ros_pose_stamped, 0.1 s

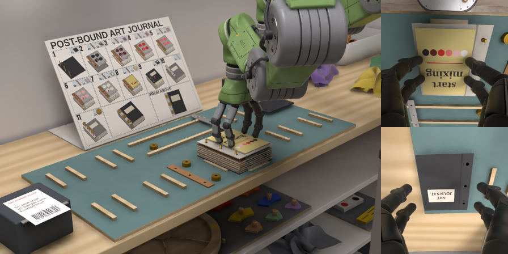R 584 -338 84, 0 0 -100, 0 100 0, 103, tips 18 -60 146, 18 60 146, -18 60 146, -18 -59 146. L 393 -15 66, 0 0 -100, 1 100 0, 67, tips 18 40 147, 18 -43 147, -18 -42 147, -18 43 147. Base. Camera -495 939 626, 69 -62 -38, -67 -74 -2
right_pose: {position: {x: 0.5837, y: -0.3381, z: 0.0843}, orientation: {x: -0.001, y: -1.000, z: -0.001, w: 0.001}}
right_gripper: {position: 0.1034}
right_thumb: {thumb_x: 0.0182, thumb_y: -0.0596, thumb_z: 0.1463}
right_index: {index_x: 0.0184, index_y: 0.0598, index_z: 0.1465}
right_middle: {middle_x: -0.0184, middle_y: 0.0600, middle_z: 0.1464}
right_ring: {ring_x: -0.0184, ring_y: -0.0594, ring_z: 0.1464}
left_pose: {position: {x: 0.3932, y: -0.0151, z: 0.0657}, orientation: {x: -0.003, y: -1.000, z: -0.001, w: 0.002}}
left_gripper: {position: 0.0667}
left_thumb: {thumb_x: 0.0180, thumb_y: 0.0401, thumb_z: 0.1467}
left_index: {index_x: 0.0184, index_y: -0.0426, index_z: 0.1470}
left_middle: {middle_x: -0.0184, middle_y: -0.0424, middle_z: 0.1470}
left_ring: {ring_x: -0.0184, ring_y: 0.0430, ring_z: 0.1469}
base: {forward: 0.0000, left: 0.0000, turn_left: 0.000}

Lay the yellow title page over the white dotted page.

right_pose: {position: {x: 0.5839, y: -0.3384, z: 0.0844}, orientation: {x: -0.001, y: -1.000, z: 0.000, w: 0.001}}
right_gripper: {position: 0.1037}
right_thumb: {thumb_x: 0.0182, thumb_y: -0.0592, thumb_z: 0.1466}
right_index: {index_x: 0.0184, index_y: 0.0596, index_z: 0.1467}
right_middle: {middle_x: -0.0184, middle_y: 0.0596, middle_z: 0.1466}
right_ring: {ring_x: -0.0184, ring_y: -0.0593, ring_z: 0.1467}
left_pose: {position: {x: 0.3935, y: -0.0147, z: 0.0611}, orientation: {x: -0.003, y: -1.000, z: 0.000, w: 0.001}}
left_gripper: {position: 0.0519}
left_thumb: {thumb_x: 0.0180, thumb_y: 0.0212, thumb_z: 0.1428}
left_index: {index_x: 0.0184, index_y: -0.0156, index_z: 0.1420}
left_middle: {middle_x: -0.0184, middle_y: -0.0144, middle_z: 0.1409}
left_ring: {ring_x: -0.0184, ring_y: 0.0150, ring_z: 0.1418}
base: {forward: 0.0000, left: -0.0002, turn_left: 0.000}
